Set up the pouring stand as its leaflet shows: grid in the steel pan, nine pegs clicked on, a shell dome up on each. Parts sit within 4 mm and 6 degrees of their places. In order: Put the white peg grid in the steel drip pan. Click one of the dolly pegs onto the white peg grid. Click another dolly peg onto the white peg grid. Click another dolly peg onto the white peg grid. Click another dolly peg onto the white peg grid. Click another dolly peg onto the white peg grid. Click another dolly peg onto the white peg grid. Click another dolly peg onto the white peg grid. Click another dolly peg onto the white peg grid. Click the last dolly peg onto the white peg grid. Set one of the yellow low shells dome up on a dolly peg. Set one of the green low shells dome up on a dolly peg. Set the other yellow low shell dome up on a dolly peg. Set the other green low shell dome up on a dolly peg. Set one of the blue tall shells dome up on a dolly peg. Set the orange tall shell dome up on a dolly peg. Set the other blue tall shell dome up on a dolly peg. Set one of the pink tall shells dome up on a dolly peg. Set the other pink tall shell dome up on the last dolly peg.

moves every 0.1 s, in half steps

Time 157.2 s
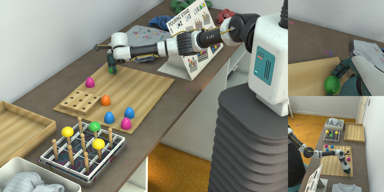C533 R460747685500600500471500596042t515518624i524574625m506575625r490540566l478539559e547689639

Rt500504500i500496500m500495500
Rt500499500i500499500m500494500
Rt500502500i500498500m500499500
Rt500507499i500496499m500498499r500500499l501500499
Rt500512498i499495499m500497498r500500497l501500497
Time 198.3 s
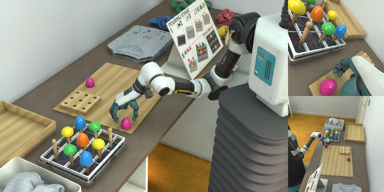C533 R481741575500600500400500493053t515513624i524580625m507581625r490540566l479539559e573722609

R502536500
R502532498
R502520498
hold
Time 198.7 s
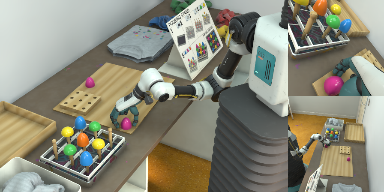C533 R482747575500600500400500493053t515513624i524580625m507581625r490540566l479539559e576723608

hold
R502498500
hold
Rt500505500i500495500m499495500
hold
Rt500505500i500495500m500495500
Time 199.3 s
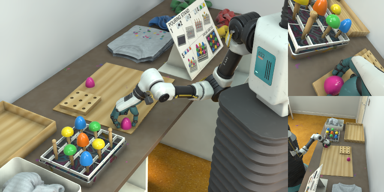C533 R482747575500600500400500493045t515517624i524576625m506576625r490540566l479539559e576723608

Rt500504500i500495500m500495500
Rt500504500i500495500m500495500
Rt500504500i500495500m500495500
Rt500499500i500495500m500495500
Rt500503500i500498500m500499500
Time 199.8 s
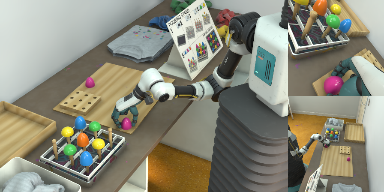C533 R482747575500600500400500493038t515517625i524571626m506571626r490540566l479539559e576723608

Rt501509499i499498499m500498499r500501498l500500498
Rt501514498i499497499m500497499r500500497l501500497
R502486498i499496499r500500497
R502462498t501512498i499493499m500494498r500500497l501501497
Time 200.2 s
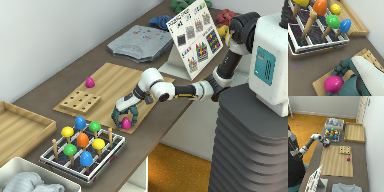C533 R482746575500600500400500493035t515521624i524571625m506571625r490540563l479539557e576723608

R498436492500498500500i499492499m500493498r500500497
R498418482500496500500r500500497l500500498
R495412460500490500500r500500497l500500498
R495414431500482498500
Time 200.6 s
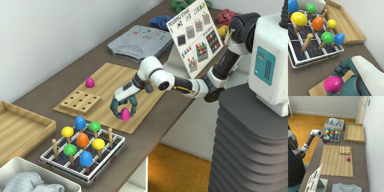C533 R481731570500600500401500489033t515521624i523569626m506569625r490540559l479540554e569722605

R487426407500474498500i500495499r500501497l500501498
R477438392500470500500
R466452389500470500500
R453462394500474500500t500511498m500496499r499501499l500501499
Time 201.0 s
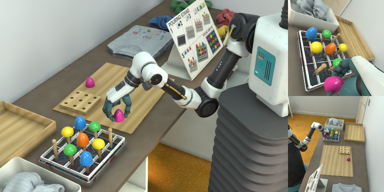C533 R475720550501600500405501470033t515522624i524569626m506569625r490541557l479541552e558722579

R454488414500482502500
R466524442500490502500
R485550471r500501499
R498558490
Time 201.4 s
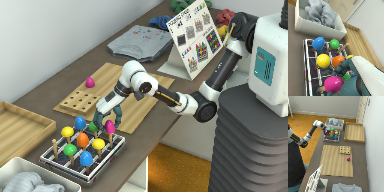C533 R469725540501600500407501464032t515522624i524569626m507570625r490542556l478541551e555718566

R504546499
R504524499
hold
hold
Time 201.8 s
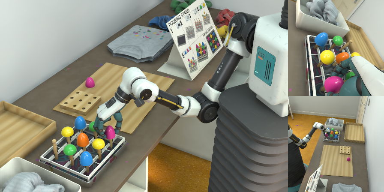C533 R469730540500600500407500464032t515522624i524569626m507570625r490542556l478541551e558720567

R502496500
R502496500500498500500
hold
R502498502
R504502501
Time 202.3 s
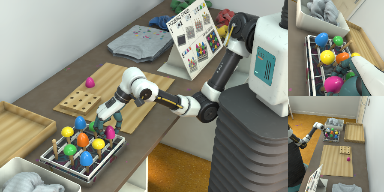C533 R469730540500600500407500463032t515522624i524569626m507570625r490542556l478541551e557720568

R504504501
R504506499
R502504500
Rt502510498r500501499
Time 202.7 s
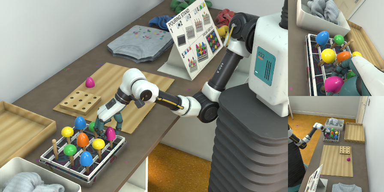C533 R469732540500600500407500463032t515522624i524569626m507570625r490542556l478541551e558721568

hold
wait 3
R504496499
hold
hold
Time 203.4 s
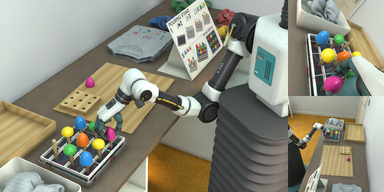C533 R469732540500600500407500463032t515522624i524569626m507569625r490543556l478541551e558721568

hold
Rt500505499i500497499m500498499
Rt500499500i500499500m500499500
Rt500498500i500502500m500502500
Rt500496500i500505500m500504500
Rt500492500i500512500m500511500r500499502l500499502
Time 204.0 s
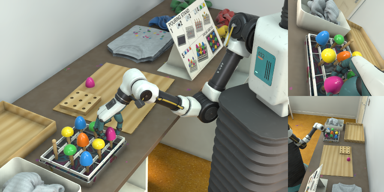C533 R469732540500600500407500463037t515520624i524572626m507572625r490543556l478541551e558721568

Rt500492500i500510500m500509500r500497503l500499504
Rt500496500i500505500r500498506l500499503
Rr500499504l501499505
R504484499l501499504
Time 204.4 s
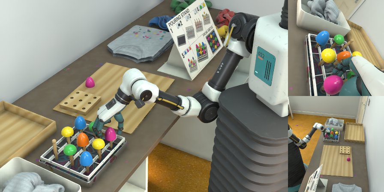C533 R469732540500600500407500463053t515513624i524580626m507580625r490540561l478540555e558721568

R504462501r500500502l501499504
R502442500r500500502l500500502
R500434500r500500502
R495436515502504500500r500500502
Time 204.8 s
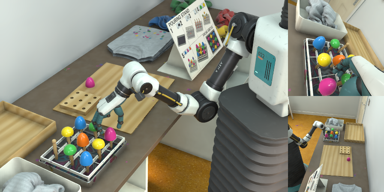C533 R469723540500600500407500463052t515513624i524580626m507581625r490541563l478539559e555719567

R489442543502510500500r500500502
R480456576504516499500r500500502
R472474601506520501500
R468490612508522500500
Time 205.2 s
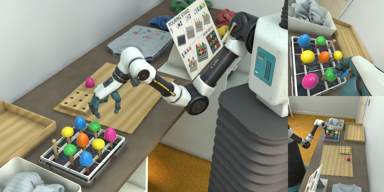C533 R465715553500600502404501472052t515513624i524580626m507581625r490540566l478539559e547716578

R467500614508520498500
R462504613510518498500
R458508614510516498500
R456512613510514498500
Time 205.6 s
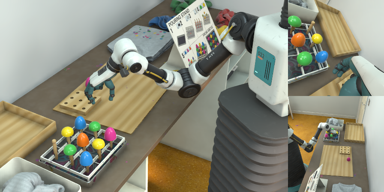C533 R458716576503600508401504484052t515513624i524580626m507581625r490540566l478539559e543711600

R454514611507512496500
R453518609505510497500
R453520609503510497500
R455522609500508498500
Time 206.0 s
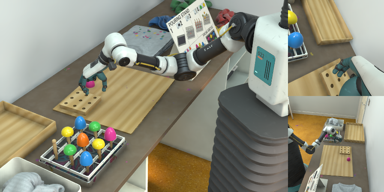C533 R449720598507599512401508492052t515513624i524580626m507581625r490540566l478539559e540702617

R457522610498508498500
R460522614496508499500
R465522615494510501500
R471520615493512506500
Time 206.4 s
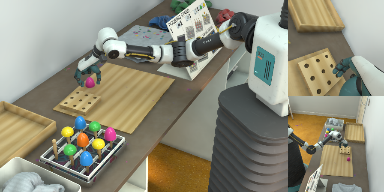C533 R441726620509599508400509497052t515513624i524580626m507581625r490540566l478539559e539693627

R475520616492512508500
R481520615492512510500
R486520608492514510500
R492522592494512512500
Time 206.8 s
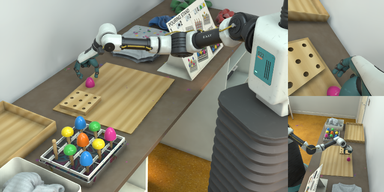C533 R437731643504600502400504505052t515513624i524580626m507581625r490540566l478539559e539687634

R497526566496510509500
R503524540499506506500
hold
hold
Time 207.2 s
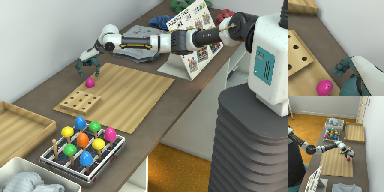C533 R436735652500600500400500510052t515513624i524580626m507581625r490540566l478539559e540686635

hold
hold
hold
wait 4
R501510496
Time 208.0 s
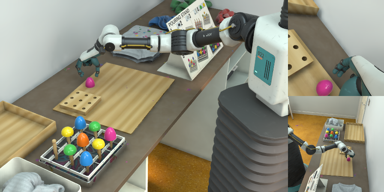C533 R436735652500600500400500510052t515513624i524580626m507581625r490540566l478539559e540686635

R501526494
R501538494
R502538498
R502536500500502500500
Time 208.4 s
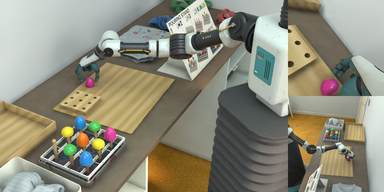C533 R435743652500600500400500510052t515513624i524580626m507581625r490540566l478539559e538688631

R504534499
R503518497
hold
R504496499
hold
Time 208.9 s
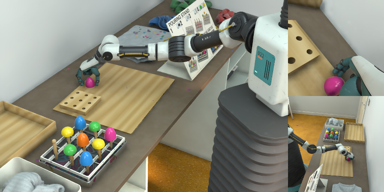C533 R435747652500600500401500511052t515513624i524580626m507580625r490540566l478539559e537690628

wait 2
Rt500505500i500495500m500495500
hold
Rt500505500i500495500m500495500
Rt500504500i500494500m500495500
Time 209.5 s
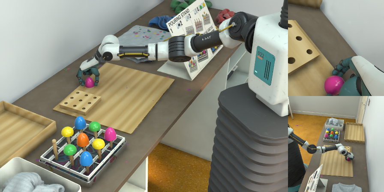C533 R435747652500600500401500511044t515518624i524576626m507576625r490540566l478539559e537690628

Rt500504500i500494500m500495500
Rt500504500i500494500m500495500
Rt500499500i500497500m500501500
Rt500504499i499497499m500499499
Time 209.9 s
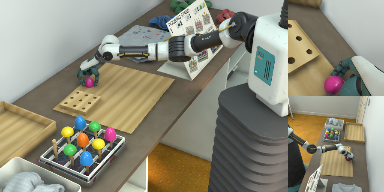C533 R435747652500600500401500511039t515519625i524572626m507572626r490540566l478539559e537690628

Rt500509499i499496499m499497499r500500498l501500498
Rt501513498i499495499m499494499r500500497
R503492497l501500497
R503472497t501512498i499493499m500494499r500500497
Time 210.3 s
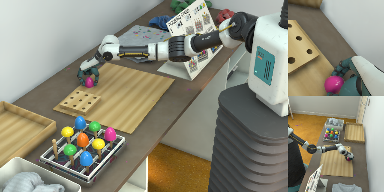C533 R435747652500600500401500511036t515521624i524571626m506572625r490540563l479539557e537690628

R503450495500498500500m500494498r500500497l501500498
R498432482500496500500l500500498
R491426461500490500500r500500497l500500498
R481430433500484500500
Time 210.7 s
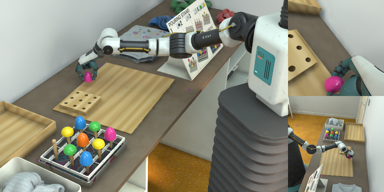C533 R434736649500600500400500508034t515522624i523570626m506570625r490540560l479540554e538687632

R475438407500480500500r500501497l500501498
R469448392500480500500
R469452390500480500500
R469456390500482502500r499501498l500501498
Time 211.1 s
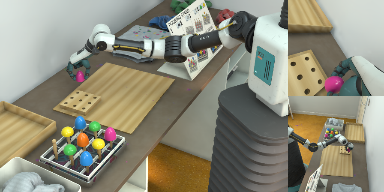C533 R428726630500600500400500494033t515522624i523570626m506570625r490541558l479540552e531688623

R471458390500486502500
R475458389498488502500
R476456386498490500500t500510498r500502499
R479460388498494500500
